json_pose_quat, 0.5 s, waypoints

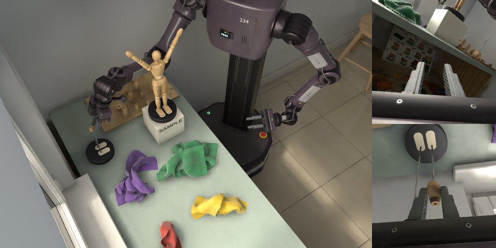R 675 -357 964, 34 -22 -92, 54 84 0, 21. L 192 150 703, 64 -76 12, -72 -54 43, 30. Base. Camera 1274 391 2207, -51 -28 -82, -46 89 -2
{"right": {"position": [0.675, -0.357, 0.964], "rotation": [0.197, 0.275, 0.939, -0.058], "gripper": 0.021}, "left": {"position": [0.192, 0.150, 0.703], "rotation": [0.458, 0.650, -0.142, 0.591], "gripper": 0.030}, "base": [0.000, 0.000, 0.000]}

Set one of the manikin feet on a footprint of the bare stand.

{"right": {"position": [0.674, -0.356, 0.844], "rotation": [0.200, 0.275, 0.939, -0.057], "gripper": 0.013}, "left": {"position": [0.191, 0.150, 0.703], "rotation": [0.457, 0.650, -0.142, 0.590]}}
